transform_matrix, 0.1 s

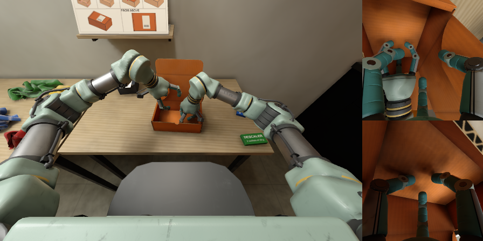R 534 -18 21, 12 24 -96, 1 97 25, 35, tips 0 -23 145, 23 13 146, -23 13 147. L 561 54 135, 37 -38 -85, 75 66 3, 70, tips 0 40 146, 38 -23 147, -38 -22 147. Base. Head 0 50. Camera 98 1 520, 64 0 -77, 0 -100 0
right matrix: -0.993 0.010 0.122 0.534 0.040 0.969 0.243 -0.018 -0.115 0.246 -0.962 0.021; gripper: 0.035; thumb: 0.000 -0.023 0.145; index: 0.023 0.013 0.146; middle: -0.023 0.013 0.147
left matrix: -0.549 0.749 0.370 0.561 0.648 0.662 -0.378 0.054 -0.528 0.032 -0.849 0.135; gripper: 0.070; thumb: 0.000 0.040 0.146; index: 0.038 -0.023 0.147; middle: -0.038 -0.022 0.147
base: 0.000 0.000 0.000
head: -0.001 0.873

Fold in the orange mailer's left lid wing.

right matrix: -0.994 0.017 0.107 0.532 0.043 0.967 0.251 -0.021 -0.099 0.254 -0.962 0.002; gripper: 0.055; thumb: 0.000 -0.053 0.152; index: 0.024 0.013 0.146
left matrix: -0.558 0.720 0.413 0.577 0.620 0.692 -0.370 0.045 -0.552 0.050 -0.832 0.133; gripper: 0.071; thumb: 0.000 0.042 0.146; index: 0.039 -0.022 0.147; middle: -0.039 -0.022 0.147
